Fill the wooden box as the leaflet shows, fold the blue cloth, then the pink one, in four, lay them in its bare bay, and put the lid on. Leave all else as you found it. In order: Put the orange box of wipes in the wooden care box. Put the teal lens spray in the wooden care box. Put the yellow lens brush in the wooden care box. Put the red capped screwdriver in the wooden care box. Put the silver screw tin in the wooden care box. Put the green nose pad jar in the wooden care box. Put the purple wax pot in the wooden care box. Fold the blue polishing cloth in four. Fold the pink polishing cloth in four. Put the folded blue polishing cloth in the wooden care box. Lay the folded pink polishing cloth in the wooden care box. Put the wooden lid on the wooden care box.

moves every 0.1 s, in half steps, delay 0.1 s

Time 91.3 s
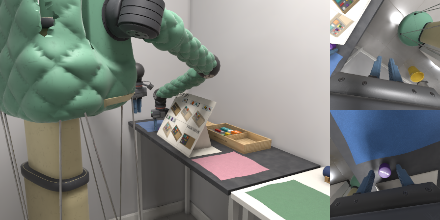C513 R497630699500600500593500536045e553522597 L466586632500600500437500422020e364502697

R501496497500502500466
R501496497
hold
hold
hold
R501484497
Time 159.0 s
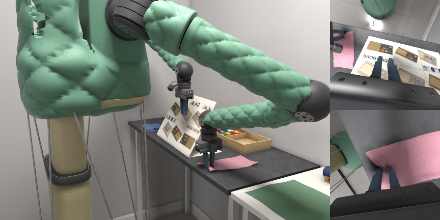C513 R552633557503600502592496539018e601537449 L527585611500600500461500592016e471477711

R511502502500500500491
R509504501500500500497
R510502499
R510500499500502500504
hold
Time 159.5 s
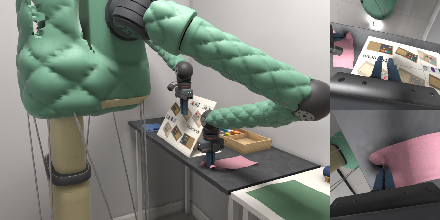C513 R554633558503600502592497539004e602536449 L527585611500600500461500592016e471477711

R501498498500500500500
R499498497500500500497
hold
hold
hold
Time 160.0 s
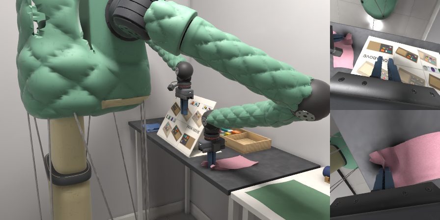C513 R554633558503600502592497539003e602536449 L527584611500600500461500592016e471477711

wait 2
R498496499500500500509
R501494498
R503492499
R504490501
R506486502
R511480502e510482507
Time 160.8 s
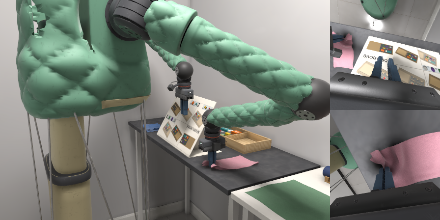C513 R555632559503600502592497539003e602535449 L527584611500600500461500592016e471477711

R514476504
R514474504
R512476503
R506484502
hold
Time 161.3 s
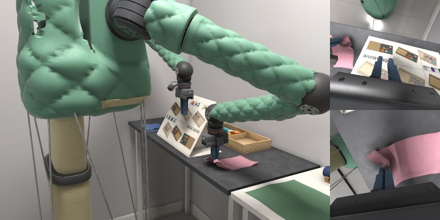C513 R559626560503600502592497539003e604531449 L527585611500600500461500592016e471477711

R498498499
hold
R499498497
hold
R499498497
R502498497
hold
R499498497
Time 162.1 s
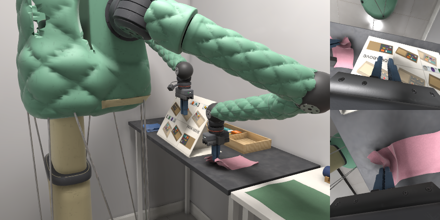C513 R559626560503600502592497539003e604531449 L527584611500600500461500592016e471477711

hold
hold
R504492501499500502500
R514482504499500504500
R528468512497500508500
R541458515494500513500
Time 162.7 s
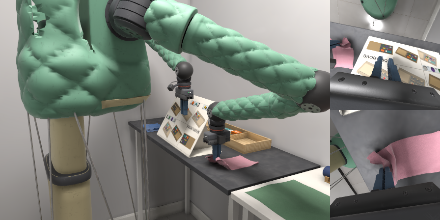C513 R561624561501600501592499539003e605528449 L527584611500600500461500592016e471477711

R547456519493500517500
R553458521493500517500
R555462522492500519500
R555470522492498519500e513476528
R555486522491500521500
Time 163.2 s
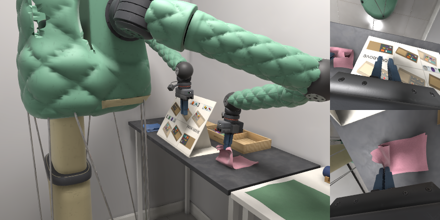C513 R575614567485599494591516538003e609521452 L527585611500600500461500592016e471477711

R559502522491500521500
R558518521491500521500
R553526521491500521500
R546534518490500522500
R541540515490500522500
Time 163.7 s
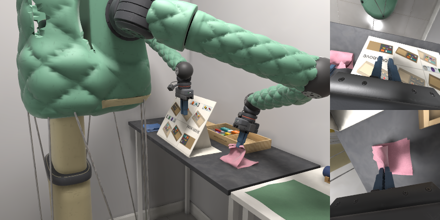C513 R590617573466593486586537536003e609524462 L527585611500600500461500592016e471477711

R527544510490500522500
R514546504491500521500e487538556
R504536501495500516500e489528546
R501522498496500509500
R499508497498500506500
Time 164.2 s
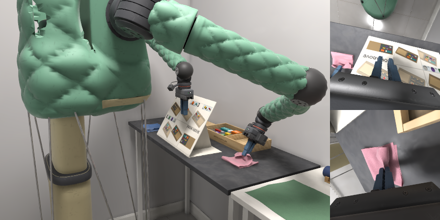C513 R596628575449584479577555533003e606531472 L527584611500600500461501592016e471477711

R499502497499500502500
hold
R499498497
R499498497500500500513
hold
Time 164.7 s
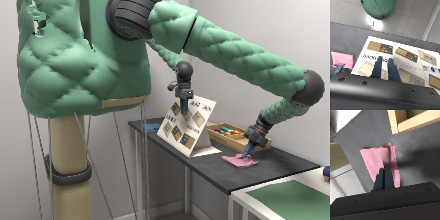C513 R596629575448583478576556532003e606531472 L527584611500600500461501592016e471477711

hold
hold
hold
hold
hold
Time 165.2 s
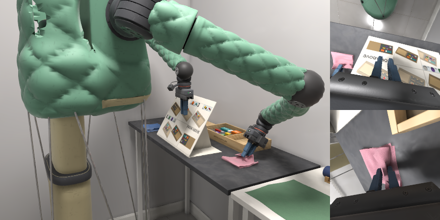C513 R596629575448583478576556532016e606531472 L527584611500600500461501592016e471477711

hold
R506488499 L495494504500494500536
R511474502 L490492515500486500500
R517454507 L485486531500474500500
R520442506 L478480548500462500500
R514446504 L471474565500450500500
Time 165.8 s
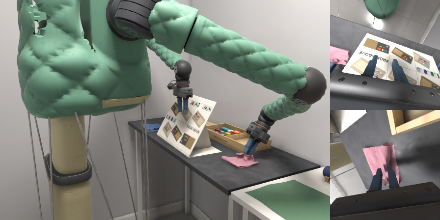C513 R599621577448583478576556532016e608528472 L524582618500600499445501583052e460476714

R504464501 L467474579500440500500
R499480497e505492515 L464478587500434500500e382494515
R499492497 L464486587502432501500e388496510
L465494585502432501500e395504503
L466500588502430501500e395506500
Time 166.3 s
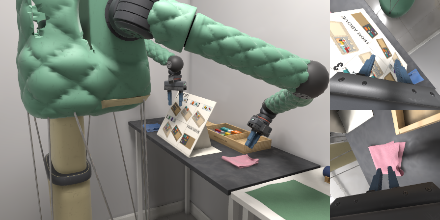C513 R600616577448583478576556532016e609525472 L515578641500600499407501537052e426476717

L465508585500434500500e406508493
L463514586500432500500
L462522587502430501500
L463528586502434501500
L464532587500434500500
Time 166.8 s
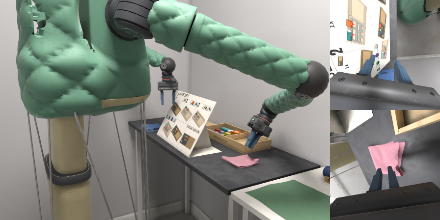C513 R600616577448583478576556532016e609525472 L506583664500600499403500476052e400479714

L464534587500432500500
L464534587502432501500
L464534587502432501500
L464534584500432500500
L464534584500432500500
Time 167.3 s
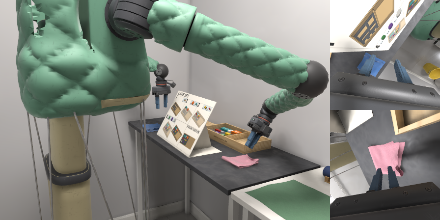C513 R600617577448583478576556532016e609525472 L496593688500600499436499423052e385480710

L463534588500432500500
L464532587502432501500
L463532586502432501500
L464534587502432501500
L464534587500434500500
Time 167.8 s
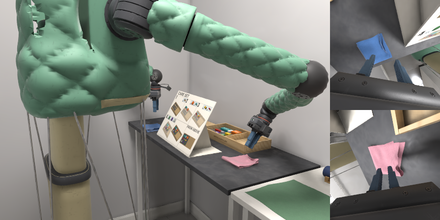C513 R600617577448583478576556532016e609525472 L487603712500600499495499400052e379481708

L466530581500436500500
L469526568502444501500
L476520554503456499500
L486512536501470498500
L488506521500482500500
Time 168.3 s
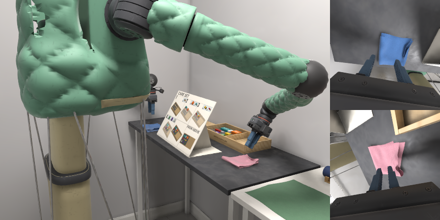C513 R600617577448583478576556532016e609525472 L480611730501600499540499408052e378481707

hold
hold
L499496497
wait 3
L499496497
L501494496
hold
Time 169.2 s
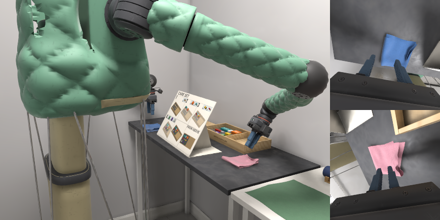C513 R600617577448583478576556532016e609525472 L480611731500600499543499410052e378481708

L499496497
hold
hold
L499506497
L499518494500498500500
L499538494503498499500
